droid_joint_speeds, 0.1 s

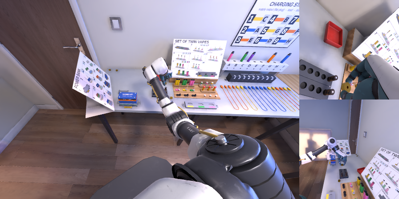R joints 35 20 82 -15 -93 31, 529 -469 135, -17 -16 -97, 68 -73 0, 7, tips 15 31 124, 15 62 125, 7 45 64, -10 43 57, -22 41 52. Torso joints 348. Base. Head -32 47. Camera 74 -42 646, 55 -36 -75, -53 -85 2

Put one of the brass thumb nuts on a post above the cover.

[0.00, 0.00, -0.01, 0.00, 0.01, 0.00, 1.00, 0.000, 0.000, 0.000, 0.000, 0.000, 0.000, 0.000, 0.000, 0.000, 0.000, 0.000, 0.000, 0.000, 0.000, 0.000, 0.000, -0.015, 0.141, -0.23, 0.00, 0.00]
